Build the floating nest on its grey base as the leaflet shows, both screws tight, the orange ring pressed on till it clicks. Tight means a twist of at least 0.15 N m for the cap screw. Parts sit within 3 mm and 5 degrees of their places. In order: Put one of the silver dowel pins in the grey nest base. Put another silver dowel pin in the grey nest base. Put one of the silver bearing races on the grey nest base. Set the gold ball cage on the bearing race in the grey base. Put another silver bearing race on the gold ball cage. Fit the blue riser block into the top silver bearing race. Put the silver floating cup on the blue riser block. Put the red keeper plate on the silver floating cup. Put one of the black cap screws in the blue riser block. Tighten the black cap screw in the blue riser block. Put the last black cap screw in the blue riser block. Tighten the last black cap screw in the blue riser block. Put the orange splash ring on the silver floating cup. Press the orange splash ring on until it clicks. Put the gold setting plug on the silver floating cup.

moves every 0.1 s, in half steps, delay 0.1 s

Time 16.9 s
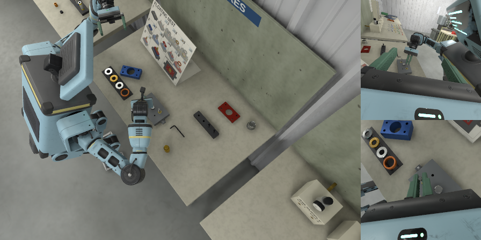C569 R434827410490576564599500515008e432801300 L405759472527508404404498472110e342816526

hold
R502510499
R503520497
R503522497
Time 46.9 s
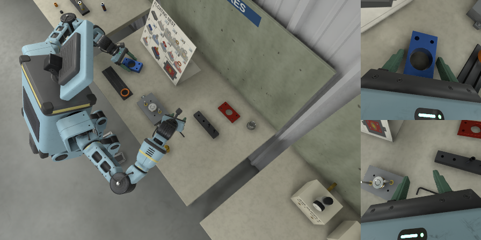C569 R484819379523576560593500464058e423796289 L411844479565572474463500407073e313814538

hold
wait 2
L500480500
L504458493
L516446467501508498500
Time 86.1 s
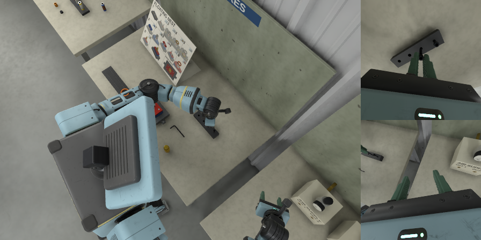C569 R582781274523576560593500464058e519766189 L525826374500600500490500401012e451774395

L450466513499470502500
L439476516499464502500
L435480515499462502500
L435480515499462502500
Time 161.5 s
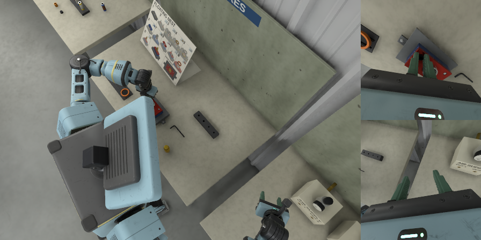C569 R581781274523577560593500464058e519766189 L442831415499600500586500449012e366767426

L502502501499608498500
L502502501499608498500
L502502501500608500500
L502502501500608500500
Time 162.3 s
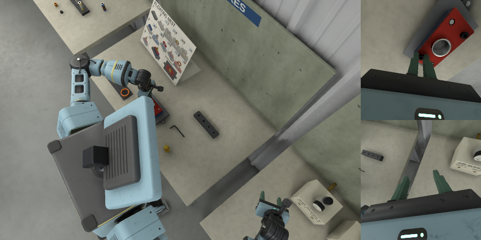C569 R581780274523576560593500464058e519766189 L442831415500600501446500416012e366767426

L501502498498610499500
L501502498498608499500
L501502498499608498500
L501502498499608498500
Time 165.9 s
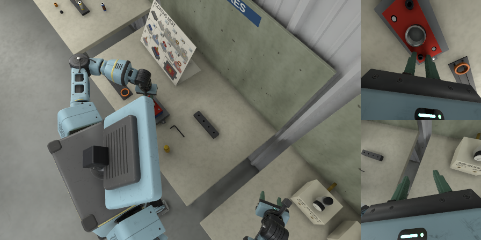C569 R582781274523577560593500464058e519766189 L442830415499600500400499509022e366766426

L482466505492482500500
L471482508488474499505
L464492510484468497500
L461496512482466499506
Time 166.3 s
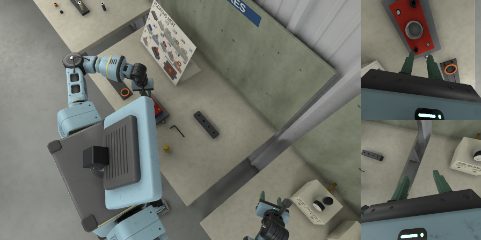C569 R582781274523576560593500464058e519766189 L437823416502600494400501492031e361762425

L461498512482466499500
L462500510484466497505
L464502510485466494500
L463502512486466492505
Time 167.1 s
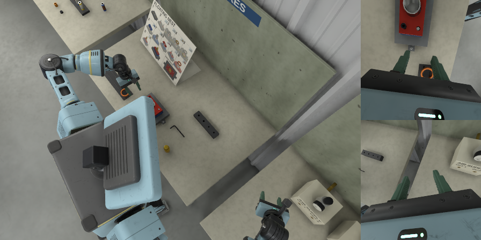C569 R582781274523576560593500464058e518766189 L420824421519595474417502444052e340751415

L465506513486468492500
L465506513486468490505
L466506515489466486500e464482467
L466508515491466487505
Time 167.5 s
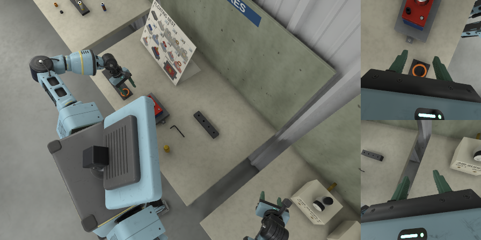C569 R582781274523576560593500464058e518766189 L413825424533590471434501425062e332745409

L466508515491466487500
L466512515491466487505
L468514516492466485500
L475522514493474488500
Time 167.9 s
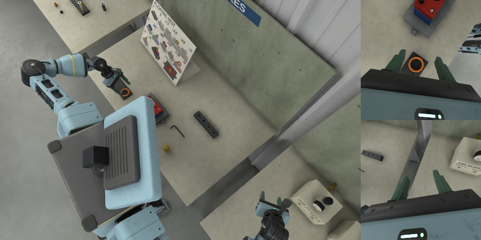C569 R582781274523576560593500464058e518766189 L406827427549584477456501410072e326742402

L485538508495488494500
L495538503
L500520500500500500500
hold
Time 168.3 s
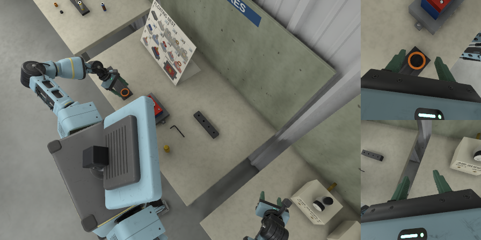C569 R582781274523577560593500464058e518766189 L403834429555581479463500407072e324743401

hold
L501518502
L502536507
L502542507
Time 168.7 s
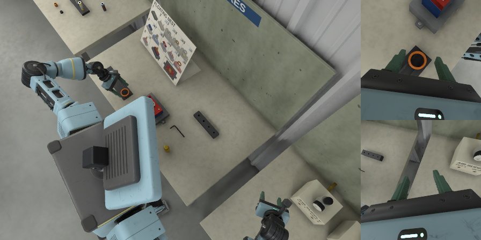C569 R581781274523576560593500464058e519766189 L403837429555581479464500407072e325744402

L501538504
L500524500
hold
hold
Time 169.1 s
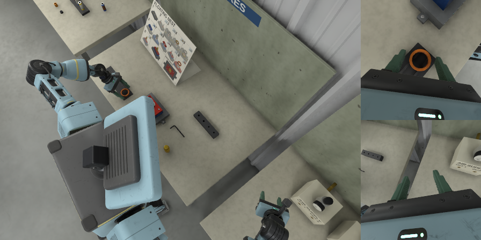C569 R582781274523577560593500464058e519766189 L403843430555581479464500407072e328747406

L498500499500500500471
hold
L500500500
hold
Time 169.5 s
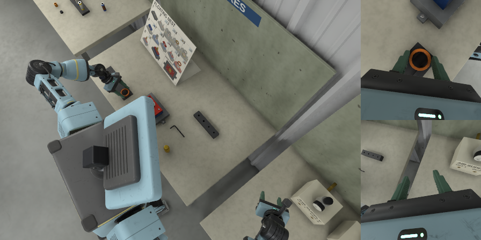C569 R582781274523576560593500464058e519766189 L403843430555581479464500407051e328747406

hold
hold
L502478499
L507456496500500500490
L528446481e487484486
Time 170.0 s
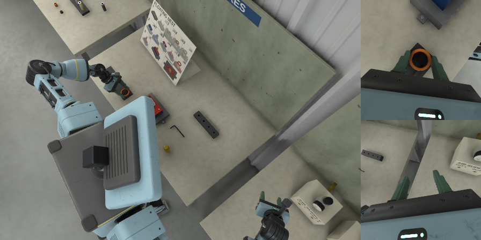C569 R582781274523577560593500464058e519766189 L403842430555581479463500407050e327746405

L554446464e497488495
L574448455e508490507
L580454448e516494515
L584454447e523500521
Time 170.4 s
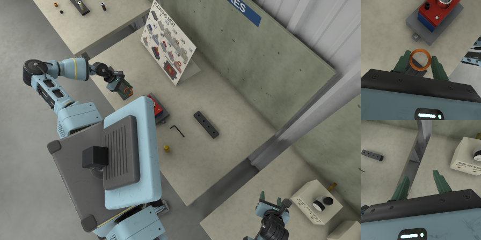C569 R582781274523577560593500464058e519766189 L413830423554581479464500407050e327743404

L585458445e528508527
L583462445e535522531
L585466443e541528537
L582476449
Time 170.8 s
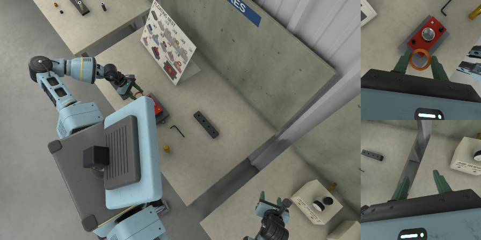C569 R582781274523577560593500464058e519766189 L432821412554581479464501407050e333745409

L569488456
L544512471498500499500
L518530487
L505526497
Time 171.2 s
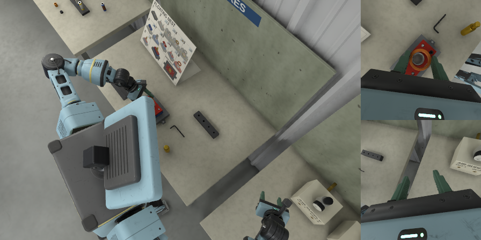C569 R582781274523577560593500464058e519766189 L446819403554581479464500407050e342752417

hold
hold
hold
L499512502
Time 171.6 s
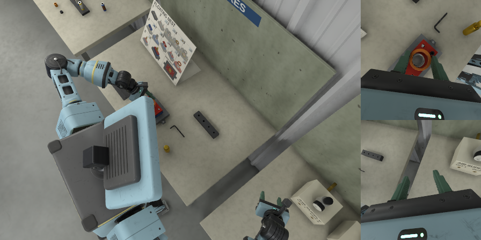C569 R582781274523576560593500464058e519766189 L447822403555581479464500407050e344754418

L501522504
L501524504
L501522502
L500522500
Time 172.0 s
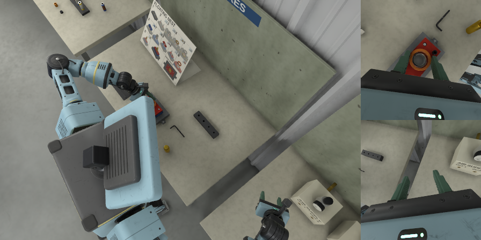C569 R582781274523577560593500464058e519766189 L447826403555581479464500407050e345755418

L500520500
L500512500
hold
hold
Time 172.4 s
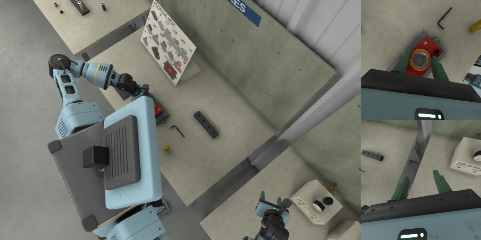C569 R582781274523576560593500464058e519766189 L447829403555581479464500407050e346756419

L498502499500500500510
L500502500500500500509
hold
L500500500
L500498500
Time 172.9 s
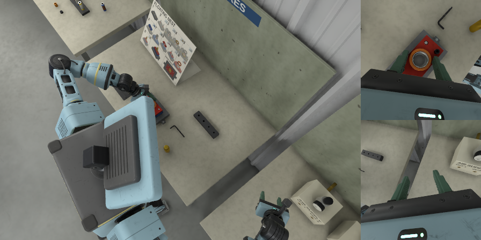C569 R582781274523577560593500464058e519766189 L447830403555581479464500407059e346756419

L500486500
L500474500
L500478500
hold
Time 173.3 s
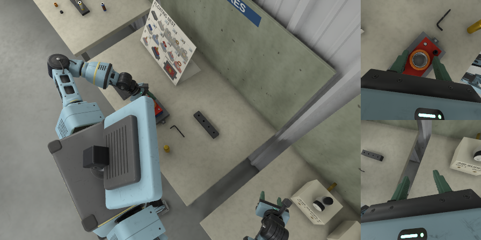C569 R582781274523576560593500464058e519766189 L447826403555581479464501407059e345755419

hold
L499500502500500500484
hold
hold
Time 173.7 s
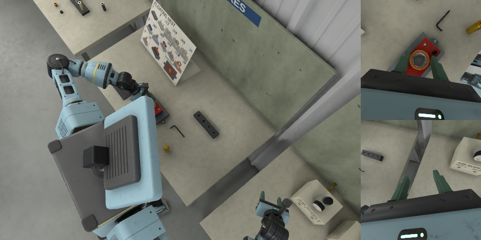C569 R582781274523576560593500464058e519766189 L447826403555581479464500407044e345755418

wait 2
L500506500
L501514498
L501518498
L500518500
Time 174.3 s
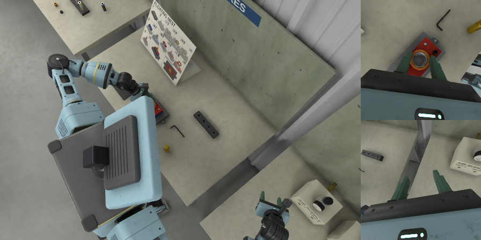C569 R582781274523576560593500464058e519766189 L447827403555581479464501407043e345755419

L500524500
L500530500
L500530500
hold
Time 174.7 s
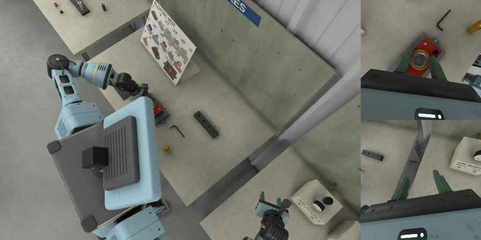C569 R581781274523576560593500464058e519766189 L447827403556580479464501407043e345755419

hold
hold
L500520500
L500512500
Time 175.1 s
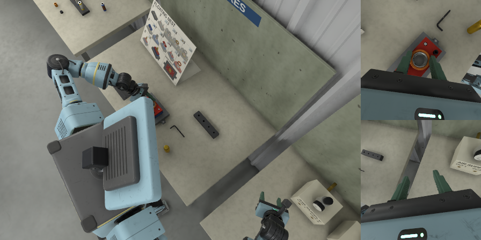C569 R581781274523576560593500464058e519766189 L447827403556580479464501407043e345755418

L500504500
L500496500
L500494500
L500494500500500500521
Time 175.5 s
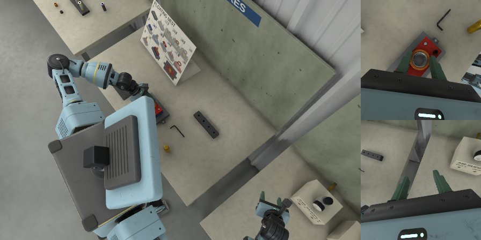C569 R582781274523577560593500464058e519766189 L447827403555581479464500407043e345755419

hold
hold
hold
hold
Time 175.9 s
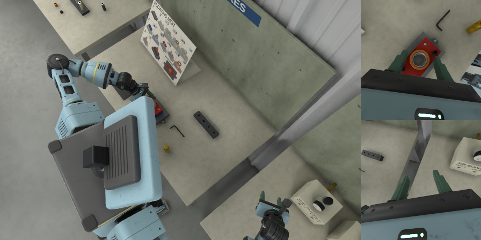C569 R582780274523576560593500464058e519766189 L447826403555581479464500407064e345755418

L501506498
L501512498
L500516500
L500514500
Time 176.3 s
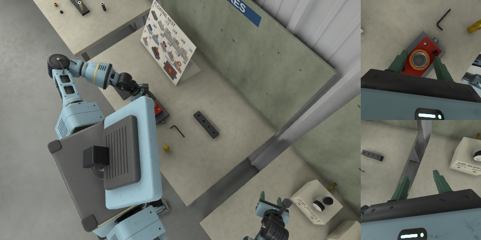C569 R582780274523576560593500464058e519766189 L447828403555581479464501407064e345755419

L500508500
hold
hold
L500500500499500502478
hold
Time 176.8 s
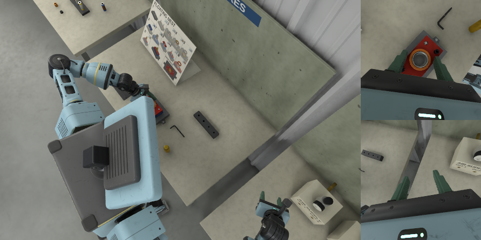C569 R582780274523576560593500464058e519766189 L447829403555581479464500407064e345756419

L500500500500500500500
hold
L500500500
L500496500
L500494500
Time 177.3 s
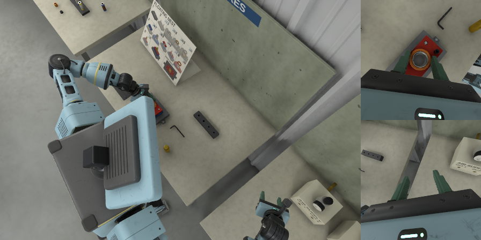C569 R582781274523576560593500464058e519766189 L447829403554581479464500407050e346756419

L500494500
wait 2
L500500500
L500504500500500500511
hold
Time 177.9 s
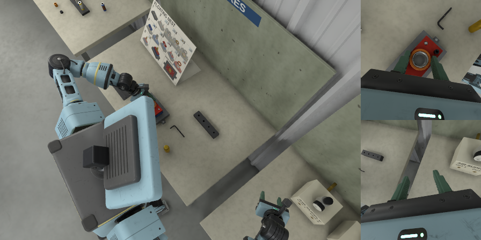C569 R582780274523576560593500464058e519766189 L447829403554581479464500407050e345756419

hold
hold
L500498500
L501480498
L502460494500502500500
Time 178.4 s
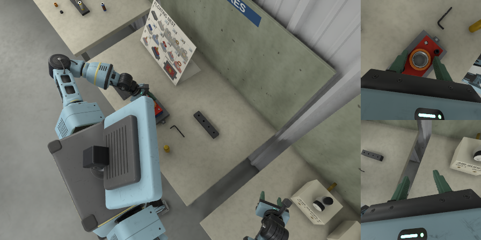C569 R582781274523576560593500464058e519766189 L447829403554581479464500407061e346756419

L509454469500510500500
L517458440500522500497
L526466418500530500500
L530474403500534500500
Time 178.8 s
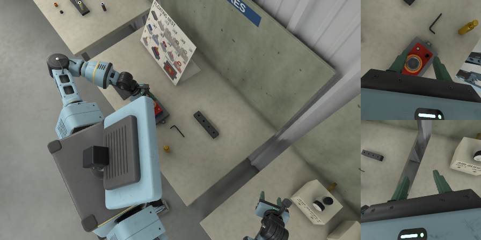C569 R581781274523576560593500464058e519766189 L449820397553581475456500410061e346755419

L532482397500536500500e569538528
L530486396500538500496e582542526
L531490399501538498500e594546521
L530494396498538499500
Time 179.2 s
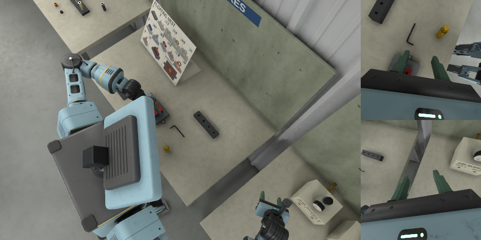C569 R582780274523576560593499464058e518766189 L456815375544581462434501425054e361764425

L530498398498536499500
L531500399498536499496
L528508402500536500500
L525514414500532500500
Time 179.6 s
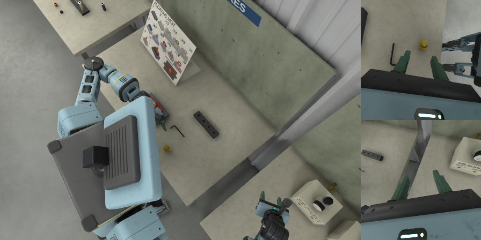C569 R582781274523577560593500464058e519766189 L463815353532581451416500446050e384775427

L516528444500520500500
L507538477e519520491
L501528496e499508498
hold
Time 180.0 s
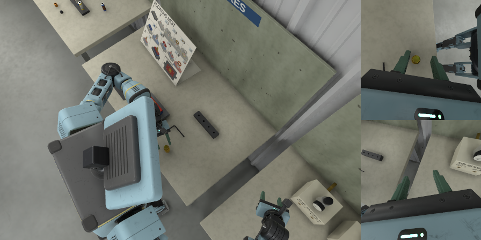C569 R582781274523577560593500464058e519766189 L467821340523582447408500460050e399782423

L500502500
hold
L500504500
L506520502
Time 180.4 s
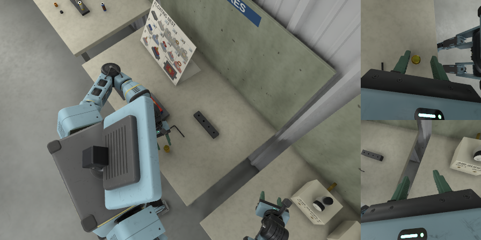C569 R582781274523576560593500464058e518766189 L467822340523581447408500460050e399782423

L512540501
L512550501
L506552500
L500550500
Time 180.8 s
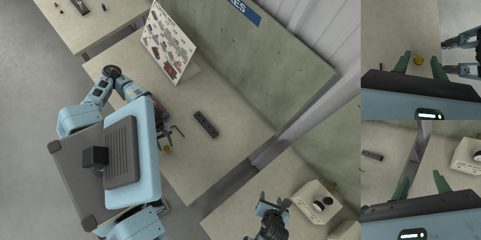C569 R582781274523577560593500464058e518766189 L469830340523581447408500460050e399786422

L500546500
L500528500
hold
hold
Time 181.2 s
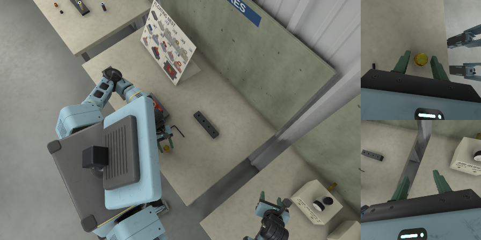C569 R581781274523577560593500464058e518766189 L469839340523581447408500460050e398790420

L500500500498500499471
hold
L499500502500500500500
hold
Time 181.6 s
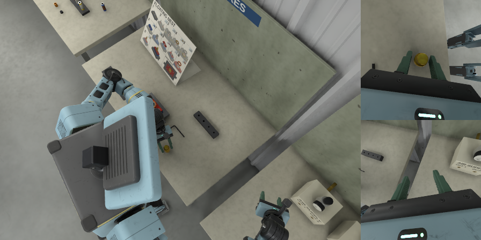C569 R582781274523576560593500464058e518766189 L469839340524581446408500460035e398790420

hold
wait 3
L499478502
L497454510500498500500
L487442536500488500500
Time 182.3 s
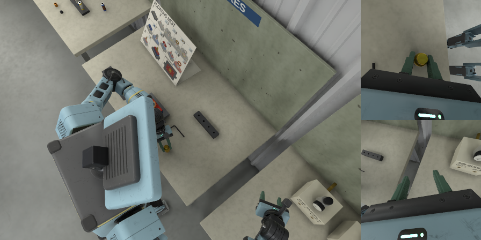C569 R582781274523577560593500464058e518766189 L469837341523581446408500460030e398789420

L477444566500476500500e433446529
L469448585500468500500e409438528
L469452591500466500500e399438517
L468454595500466500500
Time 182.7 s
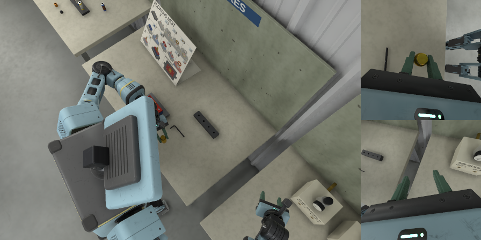C569 R582781274523577560593500464058e519766189 L464825353532581451416500446030e385779426

L468458597500466500500
L467464599502464501500
L467464601502464501500
L467468601500464500500
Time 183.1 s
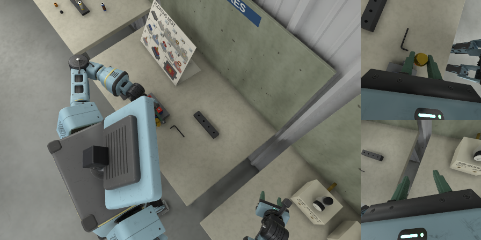C569 R582781274523576560593500464058e518766189 L457816374544581461433500426030e362765425

L466472603500464500500
L468480597500464500500
L471490585500468500500
L480512555500482500500
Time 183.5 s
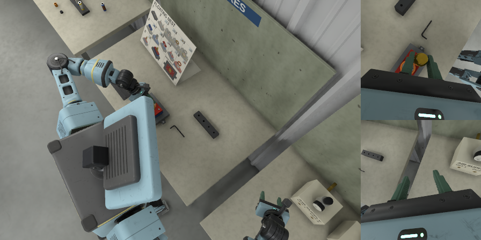C569 R582781274523576560593500464058e518766189 L449810396553581474456500410030e345753419

L491530522500494500500
L499526504
hold
hold
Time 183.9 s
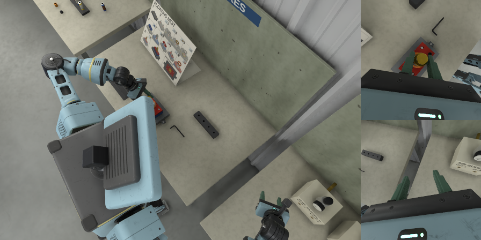C569 R582781274523577560593500464058e518766189 L447815403555581479463500407030e342751417

hold
hold
L504508499
L506518500
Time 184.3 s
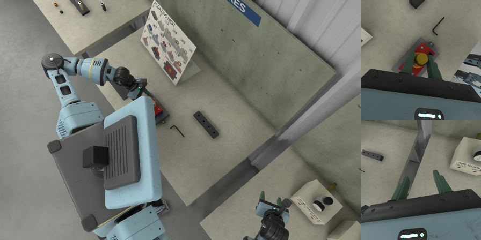C569 R582781274523576560593500464058e519766189 L447815403555581479463500407030e342751417

L504522499
L500520500
L498522499
L500526500
